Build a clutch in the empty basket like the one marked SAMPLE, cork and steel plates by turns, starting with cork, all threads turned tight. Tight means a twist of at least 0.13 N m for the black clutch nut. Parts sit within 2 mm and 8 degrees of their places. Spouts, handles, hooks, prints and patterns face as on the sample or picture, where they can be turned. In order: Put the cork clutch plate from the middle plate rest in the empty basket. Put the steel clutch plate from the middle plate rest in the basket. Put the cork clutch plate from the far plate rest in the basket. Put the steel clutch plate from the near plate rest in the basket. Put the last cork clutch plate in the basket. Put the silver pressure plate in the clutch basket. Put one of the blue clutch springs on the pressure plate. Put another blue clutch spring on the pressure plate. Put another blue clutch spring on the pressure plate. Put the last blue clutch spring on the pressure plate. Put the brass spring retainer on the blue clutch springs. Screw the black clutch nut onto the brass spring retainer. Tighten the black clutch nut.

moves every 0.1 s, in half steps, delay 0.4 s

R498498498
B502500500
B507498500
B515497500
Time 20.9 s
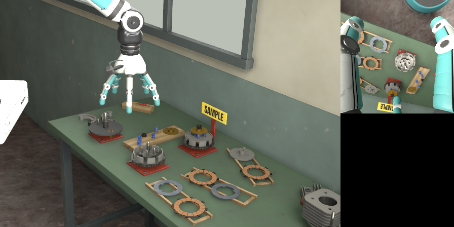C523 R473639608500600500495500600158t500410647i585472647m553573647r447573647l415472647e390522581

B522495500
B529493499
B535492499
B540491500
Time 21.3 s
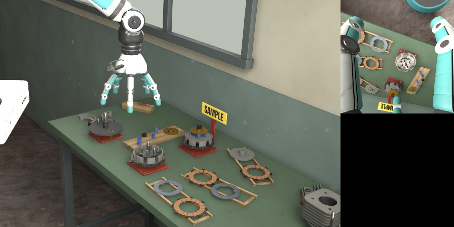C523 R474639608500600500495500600158t500410647i585472647m553573647r447573647l415472647e392522580

B544490500
B548490499
B550489499
B551489499
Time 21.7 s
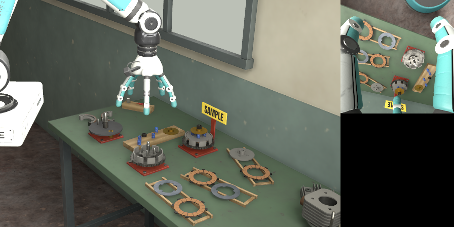C523 R488639605500600500496500600158t500410647i585472647m553573647r447573647l415472647e404522578

B552488499
B551489499
B549489500
B546490500
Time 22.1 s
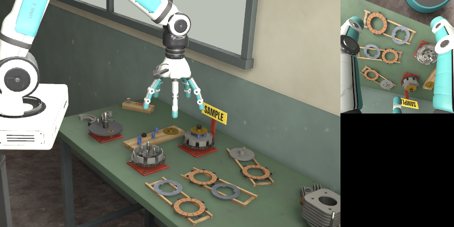C523 R510639601500600500496500600158t500410647i585472647m553573647r447573647l415472647e425522574

B542491500
B537492499
B532493499
B526494500
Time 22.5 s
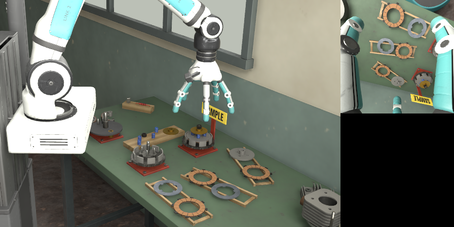C523 R532639597500600500496500600158t500410647i585472647m553573647r447573647l415472647e447522570

B519496500
B512497500
hold
hold
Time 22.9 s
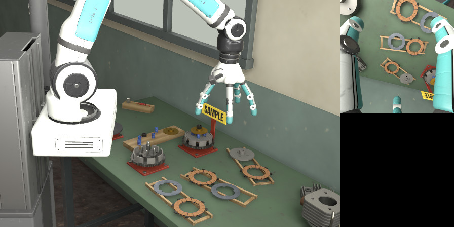C523 R548639594500600500496500600158t500410647i585472647m553573647r447573647l415472647e464522567

hold
Ri502500499l498500499
Ri509497496l491497496
Ri513496493l487496493
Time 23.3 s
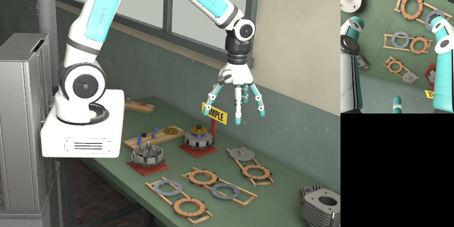C523 R552639593500600500496500600158t500410647i585472647m553573647r447573647l415472647e470522566

Ri516495490l484495490
Ri513496492l487496492
Ri512496491l488496491
Ri509497493l491497493
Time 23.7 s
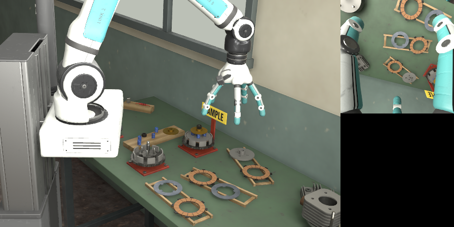C523 R552639593500600500496500600158t500410647i591471645m553573647r447573647l409471645e470522566

Ri507497494l493497494
hold
R495498505500502500500t500503500i502499498m498497500r502497500l498499498
R490500517500508500500t500507500m496494500r504494500
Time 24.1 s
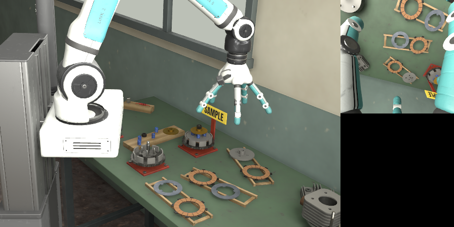C523 R552639593500600500496500600158t500410647i607465634m553573647r447573647l393465634e470522566

R479508538500518498500t500510500m495492500r505492500
R468522558500530498500t500510500m494492500r506492500
R463542570502540500500t500509500m494492500r506492500
R463562570502548500500t500507500m494492500r506492500
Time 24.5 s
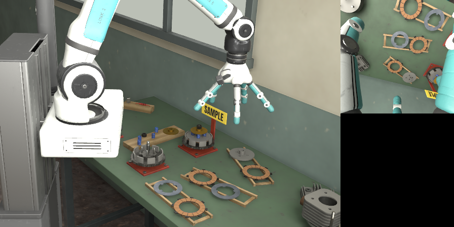C523 R552639594500600500498500600158t500412647i612463629m551571647r449571647l388463629e470522566

R468578562500552500500t500505500m494491500r506491500
R473588553500556500500t500505500m494493500r506493500
R476594545502558500500t500506500m498497500r502497500
R479598536502558500500t500505500m500501500r500501500
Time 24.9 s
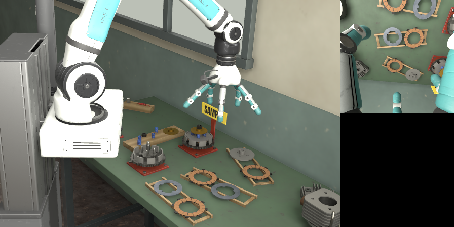C523 R546646608500600500523500597134t500425647i612463629m544560647r456560647l388463629e471523570

R482600528502556498500t500505501i498501502m495493500r505493500l502501502
R485602524502556498500t500497500i501500500m500499500r500499500l499500500
R488602517502552500500t500500499m499499499r501499499
R493598511502548500500t500501499m500499499r500499499
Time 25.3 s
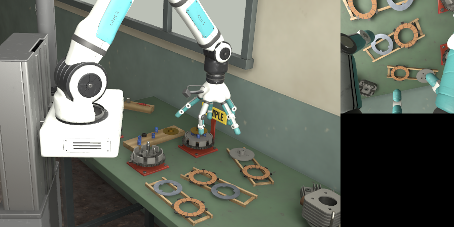C523 R540666619500600499561501579117t500432647i612463629m539553647r461553647l388463629e479529580

R495586507500540498500t500516499i497501502m492489499r508490499l502501502
R496568503500530498500t500502500i501500499m501501500r499501500l499500499
R496548501502522498500i503499497
R496532498502514500500t500494500i503499498
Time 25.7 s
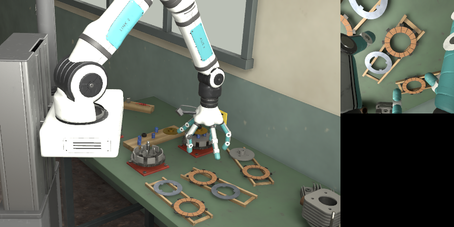C523 R538689624500600500587501548113t500433647i613463629m537551647r463551647l387463629e491540591

R498516498500506500500i504499497
R500504498i502500498
Ri501500499
hold
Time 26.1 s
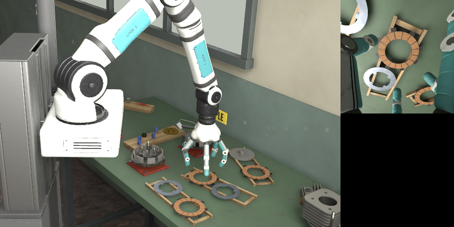C523 R537704626500600500596500528109t500437647i611464631m537550647r463550647l389464631e498550597

Ri502499498
hold
Ri502499498
R498496498
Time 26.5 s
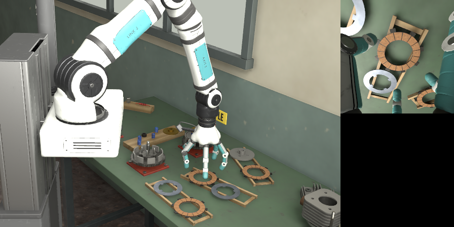C523 R537705625500600500596500527112t500436647i611464631m538551646r462551646l389464631e499551598

hold
hold
hold
R498510500
R498524500
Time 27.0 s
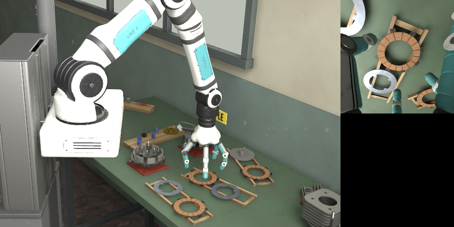C523 R537705625500600500596500527112t500436647i613463629m538551646r462551646l389464631e499551598

R496540501
R496548501
R498544500
R498534498
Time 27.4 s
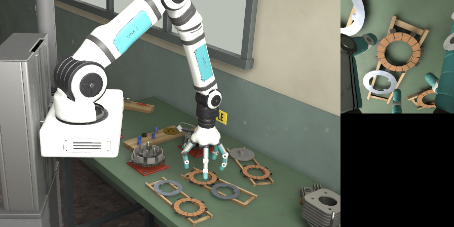C523 R537707626500600500596500527112t500436647i613463629m538552646r462551646l389464631e500552598

R498522498
R498512500
hold
hold
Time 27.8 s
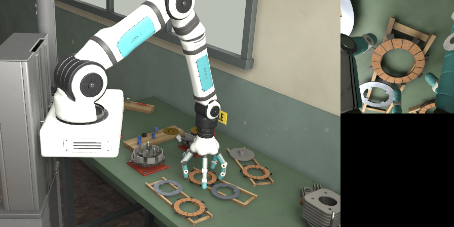C523 R537716626500600499596500527112t500436647i613463629m538552646r462552646l389464631e504559602

R498498498
hold
Rt500501500m499498500r501498500
Rt500505500m497496500r503496500
hold
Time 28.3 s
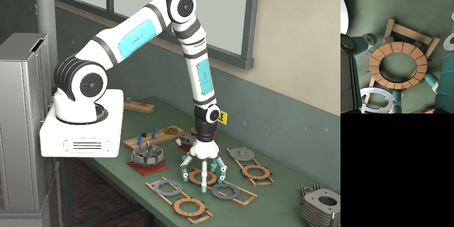C523 R537719626500600500596500527112t500436647i613463629m538552646r462551646l389464631e505562603

Rm497496500r503496500
Rt500504500m497496500r503496500
Rt500504500m497496500r503496500
Rt500505500m497496500r503496500
Rt500502500i499500501m498498500r502498500l499500499
Rt500502500i497501503l501500501
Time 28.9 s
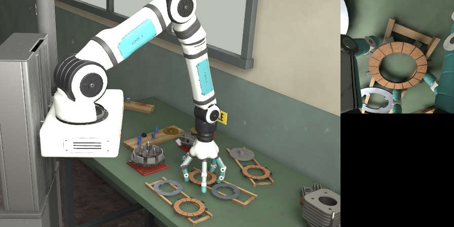C523 R537719626500600500596500527103t500441647i613463629m535548646r465548646l389464631e505562603

Ri496501504l502500502
hold
Ri497501502l502501501
hold
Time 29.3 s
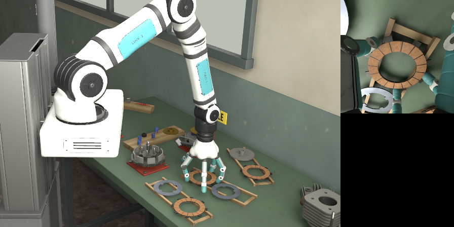C523 R537719626500600500596500527099t500442647i613463629m534546647r466546647l389464631e505562603

R498496498i498501502l502501502
R498484498i496501503l504501503
R498466500
R487440504i498501501l502500501
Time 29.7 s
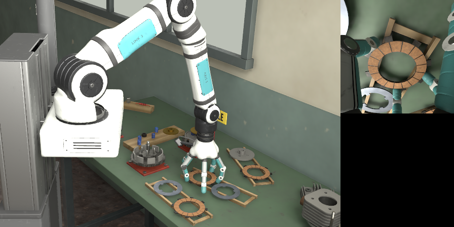C523 R537719626500600500596500527099t500442647i608465634m534546647r466546647l393465634e505562603

R472420511i499501501l501500501
R451416522
R432426530
R417442538500502500500
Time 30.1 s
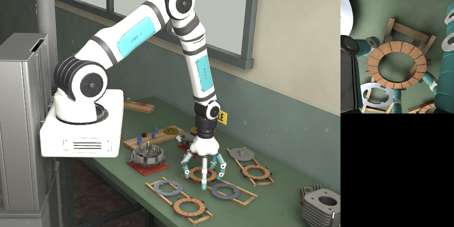C523 R537714626500600500596500527099t500442647i604466637m534546647r466546647l396466637e504560602

R410454543l499500499
R406466544
R404476544
R406486544l501500500
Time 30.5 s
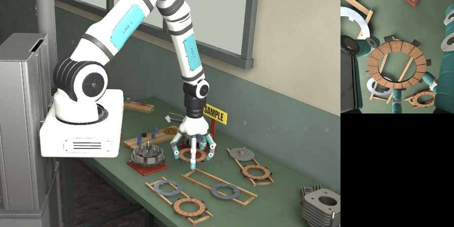C523 R525698632501600500596499527099t500442647i604467637m534546647r466546647l397466637e492546600

R410494541
R425502535
R442508525
R464512516
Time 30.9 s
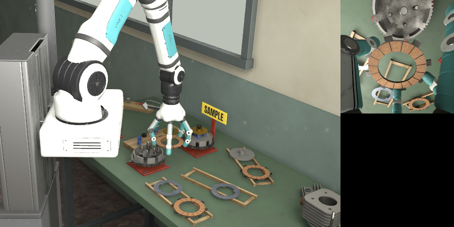C523 R504691642501600499597499526099t500442647i603467637m534546647r466546647l396466636e477538603

R481512508
hold
hold
hold
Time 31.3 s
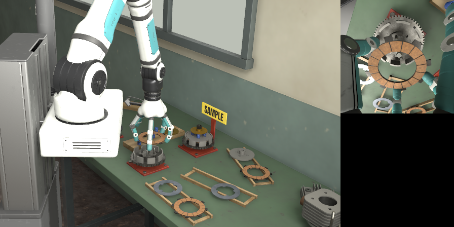C523 R489692649501600499597499526099t500442647i603467637m534546647r466546647l397466637e469538608

hold
R496508499
R494518503
R496530503
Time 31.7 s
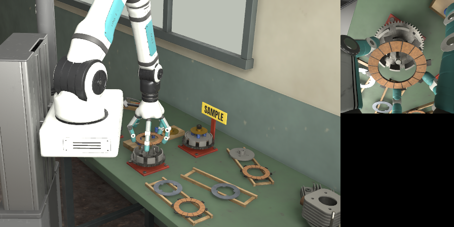C523 R488694650500600500597500526099t500442647i603467637m534546647r466546647l397466637e468539610

R498536502
R498534500
R498526498
R498516498
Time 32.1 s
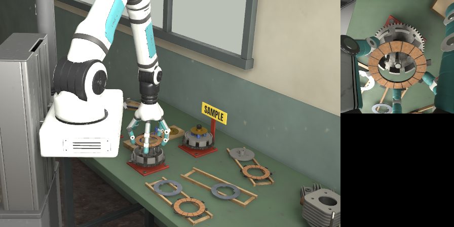C523 R487697651500600500597500526099t500442647i603467637m534546647r466546647l397466637e468541611

R498508498
R498502498
hold
hold
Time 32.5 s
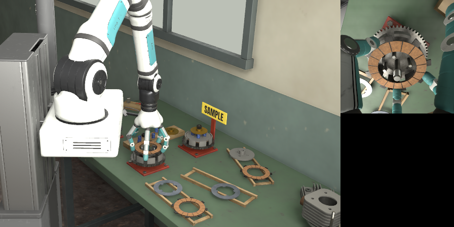C523 R487704651500600499597500526099t500442647i603467637m534546647r466546647l397466637e470546616

Rt500501500m499499500r501499500
Rt500501500m500500501r500500501
Rt500499500m500501500r500501500
Rm500501500r500501500
Rt500498500m501501500r499501500
Rt500498500m501501500r499501500
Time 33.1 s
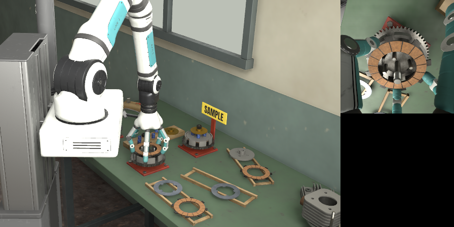C523 R487705651500600500597500526099t500442647i603467637m534546647r466546647l397466637e471547617

Rt500495500i503499498m503504500r497504500l497499498
R500500498t500494500i506498495m504505500r496506500l494498495
Ri507498494l493498495
Rl494498495
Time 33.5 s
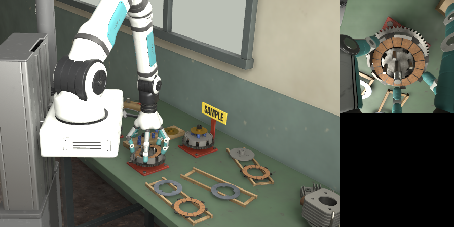C523 R487705651500600500597500526101t500441647i603467637m535547647r466547647l397466637e471547617

Rl495499496
Ri504498497
hold
Ri504498496
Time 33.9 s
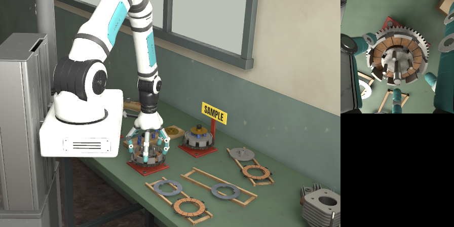C523 R487705651500600500597500526113t500435647i607466634m538552647r462552647l392465633e471547617

hold
hold
R498484498t500504500m498498500r502498500
R500472498500502500500t500502500m499500500r501499500
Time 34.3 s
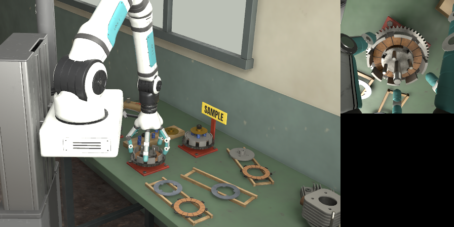C523 R487705651500600500597500526115t500434647i610464632m539552647r461553647l388464630e471547617

R507464493500504500500t500503500i497501502m498498500r501498500l503501503
R518462484500508500500t500501500i500501500r501499500l499500500
R544468469500516500500m499499500l499500500
R566478454500524500500t500501500i498501502m499498500r502498500l502500501
